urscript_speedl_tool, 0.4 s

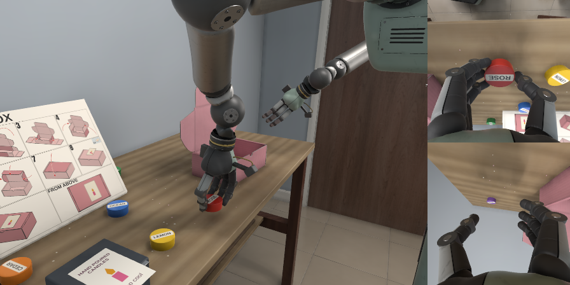R 242 267 1220, -61 67 41, -40 19 -90, 73, tips 0 -46 145, 23 45 147, 0 44 147, -23 44 147. L 3 368 690, -13 99 10, -59 0 -81, 50, tips 0 36 145, 23 -22 146, 0 -32 146, -23 -23 146. Base. Camera 423, 0 30 95, 100 -2 0

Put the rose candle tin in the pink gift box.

speedl(in_tool([0.000, 0.000, -0.001, 0.00, 0.00, 0.00]), a=5) # right
rq_move(105) # right
set_thumb([0.000, 0.000, 0.000]) # right
set_index([0.000, 0.000, 0.000]) # right
set_middle([0.000, 0.000, 0.000]) # right
set_ring([0.000, 0.000, 0.000]) # right
speedl(in_tool([-0.064, -0.091, -0.122, 0.01, -0.04, 0.00]), a=5) # left
rq_move(184) # left
set_thumb([0.000, 0.000, 0.000]) # left
set_index([0.000, 0.000, 0.000]) # left
set_middle([0.000, 0.000, 0.000]) # left
set_ring([0.000, 0.000, 0.000]) # left
set_base([0.000, 0.000, 0.000])
